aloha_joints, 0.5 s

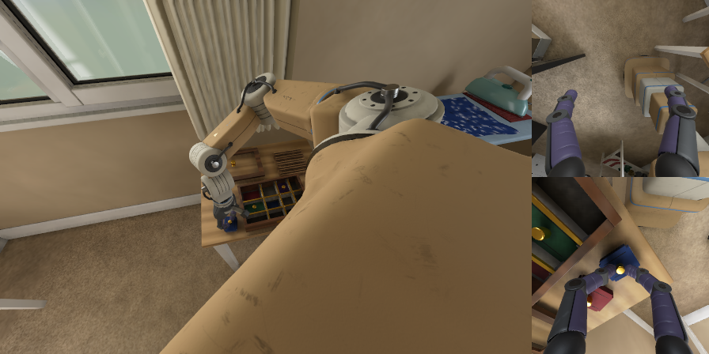R joints 72 31 -107 105 -64 -21 68, 303 -209 34, 0 5 -100, -5 100 5, 11, tips 0 -14 146, 0 13 147. L joints 125 45 -107 122 -84 24 -105, 330 291 320, 0 0 -100, 0 -100 0, 126, tips 0 75 146, 0 -74 147. Torso joints 554. Base. Head -58 54. Camera 57 -62 654, 31 -50 -81, -85 -53 0
[2.180, 0.778, -1.865, 2.132, -1.464, 0.425, -1.826, 1.00, 0.000, 0.075, 0.146, 0.000, -0.074, 0.147, 1.259, 0.545, -1.875, 1.834, -1.123, -0.370, 1.180, 0.08, 0.000, -0.014, 0.146, 0.000, 0.013, 0.147, 0.554, 0.000, 0.000, 0.000, -1.012, 0.937]

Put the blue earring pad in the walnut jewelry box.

[2.181, 0.778, -1.864, 2.134, -1.464, 0.426, -1.825, 1.00, 0.000, 0.075, 0.146, 0.000, -0.074, 0.147, 1.365, 0.627, -1.819, 2.035, -1.258, -0.311, 1.353, 0.00, 0.000, 0.008, 0.135, 0.000, -0.019, 0.128, 0.554, 0.000, 0.000, 0.000, -1.011, 0.937]
